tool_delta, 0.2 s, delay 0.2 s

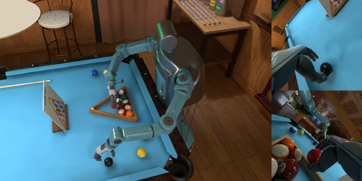R -140 1211 1142, 5 87 -50, 8 -50 -86, 51, tips 15 13 124, 21 79 125, 4 79 125. L -159 1216 730, 17 98 1, 98 -17 10, 63, tips 15 -7 124, 21 -86 125, 4 -86 125. Base. Camera 2063, 1 68 73, 100 -1 0

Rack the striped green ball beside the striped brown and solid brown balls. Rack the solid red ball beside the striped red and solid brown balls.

R500497505500500500485t500514498i500491499m500495499 L500499506500500500501t500500500i500500500m500500500
